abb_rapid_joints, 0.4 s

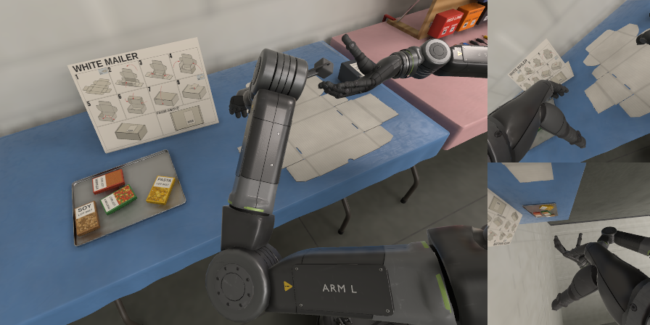R joints 71 31 -75 101 -46 14 -18, 511 103 1103, 56 70 44, -42 70 -58, 96, tips 15 -12 123, 21 106 124, 4 106 125, -13 107 122, -28 104 102. L joints 50 54 -23 115 54 -96 33, 484 315 1020, 0 0 -100, -100 0 0, 96, tips 15 12 123, 21 -106 124, 4 -106 125, -13 -107 122, -28 -104 102. Torso joints 284. Base. Camera 68 515 1454, 59 -22 -77, -41 -91 -6
T_ROB_R: MoveAbsJ [70.7,30.7,-74.6,100.7,-46.4,14.2,-17.8], vmax, fine, tool0;
T_ROB_R: g_MoveTo 96.0;
T_ROB_R: Set_thumb [15.0,-12.1,123.1];
T_ROB_R: Set_index [21.1,105.7,124.2];
T_ROB_R: Set_middle [3.9,106.4,125.3];
T_ROB_R: Set_ring [-12.6,106.8,121.6];
T_ROB_R: Set_little [-28.2,104.4,102.2];
T_ROB_L: MoveAbsJ [50.2,53.7,-23.0,114.7,53.8,-96.4,33.4], vmax, fine, tool0;
T_ROB_L: g_MoveTo 96.0;
T_ROB_L: Set_thumb [15.1,12.0,123.1];
T_ROB_L: Set_index [21.1,-105.7,124.2];
T_ROB_L: Set_middle [4.0,-106.2,125.3];
T_ROB_L: Set_ring [-12.5,-106.9,121.5];
T_ROB_L: Set_little [-28.1,-104.4,102.2];
Set_torso [284.1];
Set_base [0.0,0.0,0.0];

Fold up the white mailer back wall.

T_ROB_R: MoveAbsJ [64.0,29.5,-68.1,92.9,-21.8,-16.0,3.1], vmax, fine, tool0;
T_ROB_R: Set_thumb [14.9,-12.0,123.1];
T_ROB_R: Set_index [21.1,105.6,124.3];
T_ROB_R: Set_middle [3.9,106.3,125.3];
T_ROB_R: Set_ring [-12.6,106.7,121.6];
T_ROB_R: Set_little [-28.2,104.3,102.2];
T_ROB_L: MoveAbsJ [50.1,53.7,-23.0,114.7,53.8,-96.4,33.4], vmax, fine, tool0;
